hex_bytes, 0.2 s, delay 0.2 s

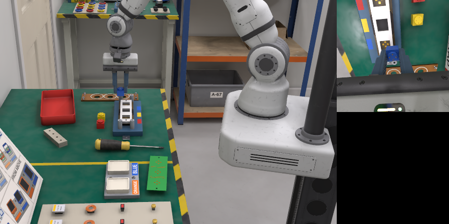R -139 599 1347, -1 100 0, -100 -1 -8, 23. Base. Camera 691, 2 45 89, 100 -4 0

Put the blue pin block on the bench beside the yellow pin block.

7FE8BE9A0800800800D69800800800
